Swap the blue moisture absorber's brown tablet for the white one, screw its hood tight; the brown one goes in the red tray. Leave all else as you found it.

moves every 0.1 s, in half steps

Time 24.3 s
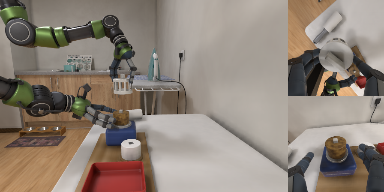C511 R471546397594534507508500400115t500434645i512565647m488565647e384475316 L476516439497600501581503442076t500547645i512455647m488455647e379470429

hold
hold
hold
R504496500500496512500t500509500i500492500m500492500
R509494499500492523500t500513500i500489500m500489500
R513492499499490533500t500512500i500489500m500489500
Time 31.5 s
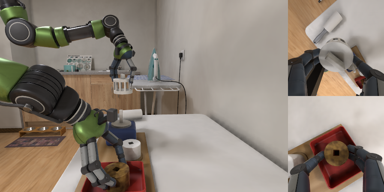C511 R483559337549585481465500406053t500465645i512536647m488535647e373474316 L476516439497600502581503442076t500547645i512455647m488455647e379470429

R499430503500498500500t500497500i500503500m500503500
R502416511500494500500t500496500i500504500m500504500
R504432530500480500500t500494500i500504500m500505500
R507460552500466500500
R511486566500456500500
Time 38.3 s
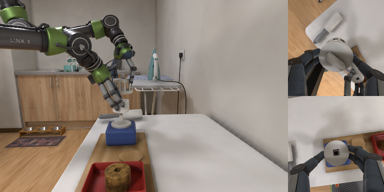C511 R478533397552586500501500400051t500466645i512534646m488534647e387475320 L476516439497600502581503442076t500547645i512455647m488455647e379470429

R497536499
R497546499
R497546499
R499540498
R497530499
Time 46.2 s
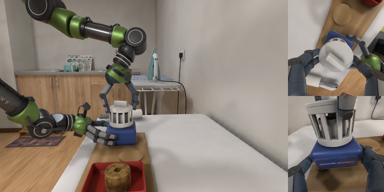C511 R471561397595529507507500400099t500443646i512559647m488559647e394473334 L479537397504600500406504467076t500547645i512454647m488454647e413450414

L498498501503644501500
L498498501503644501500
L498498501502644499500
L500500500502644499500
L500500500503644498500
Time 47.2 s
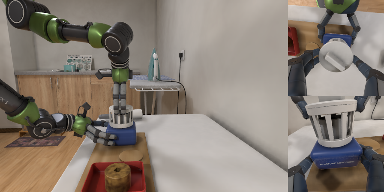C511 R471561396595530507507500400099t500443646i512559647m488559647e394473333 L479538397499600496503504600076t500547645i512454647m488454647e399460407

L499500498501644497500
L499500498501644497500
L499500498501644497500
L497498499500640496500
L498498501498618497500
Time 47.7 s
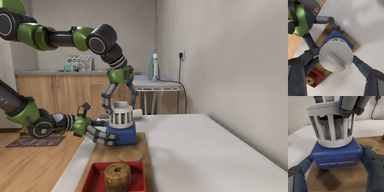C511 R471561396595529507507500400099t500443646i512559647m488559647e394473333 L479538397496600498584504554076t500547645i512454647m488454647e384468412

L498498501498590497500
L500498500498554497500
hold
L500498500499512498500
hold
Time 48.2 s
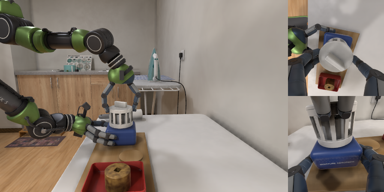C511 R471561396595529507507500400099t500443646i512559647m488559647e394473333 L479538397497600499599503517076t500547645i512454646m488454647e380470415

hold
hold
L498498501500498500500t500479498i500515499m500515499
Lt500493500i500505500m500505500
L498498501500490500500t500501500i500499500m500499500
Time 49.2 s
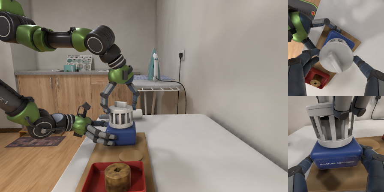C511 R471561396595529507507500400099t500443646i512559647m488559647e394473333 L478538397497600497583504556087t500553645i512449647m488449647e383468413

L500498500502368499500t500501500i500499500
L500498500502364499500
L500498500502364499500
L498496501503364501500
L498496501501364502500
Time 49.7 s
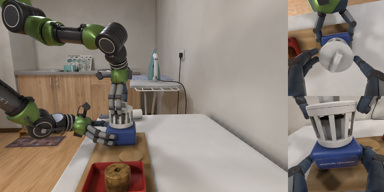C511 R471561396595529507507500400099t500443646i512559647m488559647e394473333 L479538397501600496506504600088t500553645i512448647m488448647e396462408

L498496501501364502500
L498498501501364502500
L498498501501364502500
L497496502501364502500
L497496502501364502500
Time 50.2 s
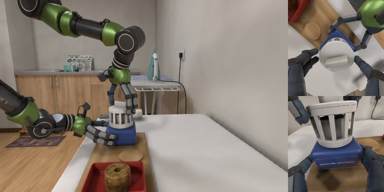C511 R471561396595529507507500400099t500443646i512559647m488559647e394473333 L479538397503600498424504565088t500553645i512448647m488448647e411450406

L497496502499364503500
L497496502499364503500
L497496502498364501500
L497496502500364500500
L497498502500364500500
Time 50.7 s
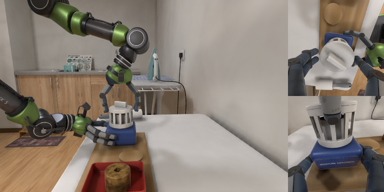C511 R471561396595529507507500400099t500443646i512559647m488559647e394473333 L479538397504600502402504479088t500553645i512448647m488448647e416447411

L496498500498364501500
L496498500498364501500
L496498500498366501500
L496498500497382499500
L495498499497404499500
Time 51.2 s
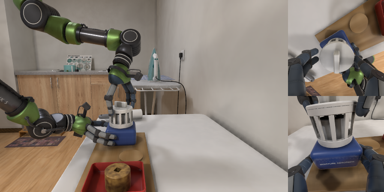C511 R471561396595529507507500400099t500443646i512559647m488559647e394473333 L479538397501600504454504411088t500553645i512448647m488448647e405457418

L497498499497434499500
L497498499500460500500
hold
hold
hold
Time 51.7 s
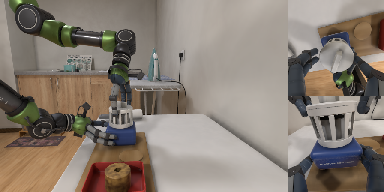C511 R471561396595529507507500400099t500443646i512559647m488559647e394473333 L479538397500600504476503403088t500553645i512448647m488448647e399461419

hold
Lt500495500i500504500m500504500
Lt500488500i500512500m500512500
Lt500493500i500505500m500505500
L498498501499502498500t500485500i500509500m500509500
L498498501499514498500t500476498i500515499m500515499
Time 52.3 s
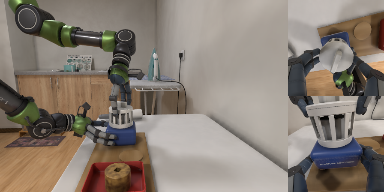C511 R471561396595529507507500400099t500443646i512559647m488559647e394473333 L479538397500600503476503403078t500548645i512453647m488454647e399461419

L498498501500532500500t500474497i500517499m500517499
L498500501500568500500t500472496i500521498m500521498
L499500503500602500500
L499500503500628500500
L498498501500640500500
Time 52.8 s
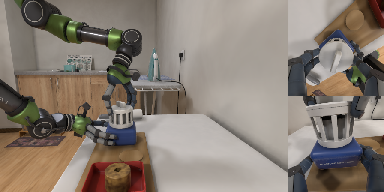C511 R471561396595529507507500400099t500443646i512559647m488559647e394473334 L479538397503600502429504430076t500548645i512454647m488455647e406456417

L498498501501644502500
L498498501501646502500
L498498501501648502500
L498498501501648502500
L498498501501648502500
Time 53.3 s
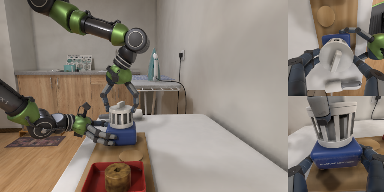C511 R471561396595529507507500400099t500443646i512559647m488559647e394473334 L479538397504600499402504520076t500547645i512454647m488455647e417446410

L498498501502648499500
L498498501502648499500
L498500501502646499500
L498500501502646499500
L498500501502646499500
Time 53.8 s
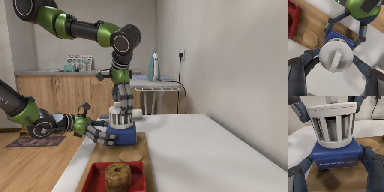C511 R471561396595529507507500400099t500443646i512559647m488559647e394473333 L479538397501600496453504588076t500547645i512454647m488455647e408453406

L498500501502648499500
L498498501502648499500
L498498501501648497500
L498498501501646497500
L498498501501632497500
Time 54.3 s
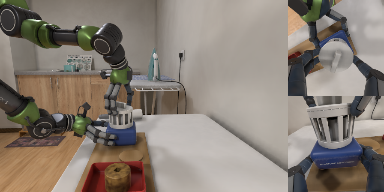C511 R471561396595529507507500400099t500443646i512559647m488559647e394473333 L479538397497600497556504583076t500547645i512454647m488454647e391464409

L498498501501612497500
L498498501501588497500
L498498501499568498500
L498498501499550498500
L498498501499536498500
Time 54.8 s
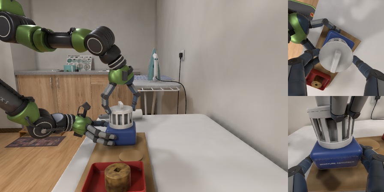C511 R471561396595529506507500400099t500443646i512559647m488559647e394473334 L479538397497600499590504544076t500547645i512454647m488454647e383468413

hold
hold
hold
hold
hold
Rt500513501i500488501m500489501 L498498504500498500500t500486499i500511500m500510500
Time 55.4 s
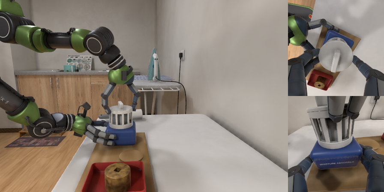C511 R471561397595529506506499400099t500443646i512559647m488559647e394473334 L479538397497600498592503539076t500547645i512454647m488454647e382469414

R497498499502496499500t500499500i500500501m500500501 L498498504500492500500t500501500i500501500m500501500
Rt500499500i500502500m500502500 L497490502500490500500t500502500i500499500m500499500
R495498499t500498500i500503500m500503500 L497478502t500503500i500498500m500498500
R482490497t500497500i500503500m500503500 L498454501t500503500i500496500m500497500
R463480496t500491500i500508500m500508500 L498430501t500508500i500492500m500493500
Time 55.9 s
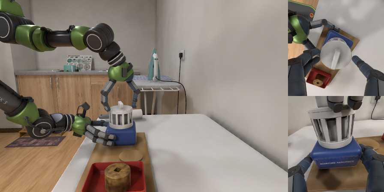C511 R471561396595529507507500400106t500439645i512562647m488562647e394473333 L479536397497600498590503544082t500550645i512451647m488451647e382469414

R439468494t500484500i500509500m500511500 L497406499t500515500i500485500m500485500
R420456494500500500500t500488500i500509500 L497390499t500512500i500488500m500487500
R405452493t500494500 L496394498
R404450494i500502500m500501500 L497412499
R414456495t500501500 L497442499
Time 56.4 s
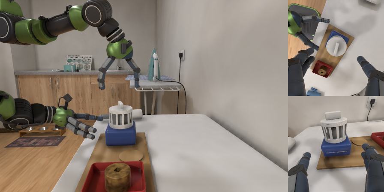C511 R454552395595530507507500400126t500425646i512573647m488573647e385475317 L479516397498600498590503543109t500564645i512437647m488437647e381469414

R430464495 L500470500
R456476496
R476488498
hold
hold
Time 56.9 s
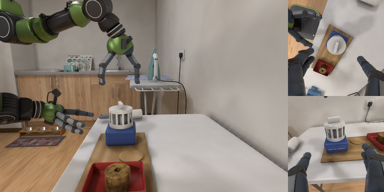C511 R447549395595529507507500400126t500426646i512573647m488573647e383475310 L479513397497600498590503544109t500564645i512437647m488437647e382469413

hold
hold
hold
hold
R498498501
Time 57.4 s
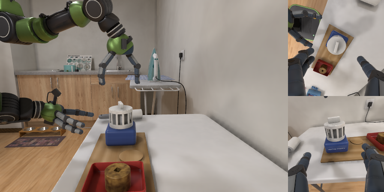C511 R447549395595529507507500400126t500426646i512573647m488573647e383475310 L479513397497600498590503544109t500564645i512437647m488437647e382469413

hold
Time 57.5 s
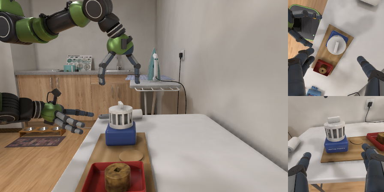C511 R447549395595529507507500400126t500426646i512573647m488573647e383475310 L479513397497600498590503544109t500564645i512437647m488437647e382469413

hold
hold
hold
hold
hold
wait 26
done
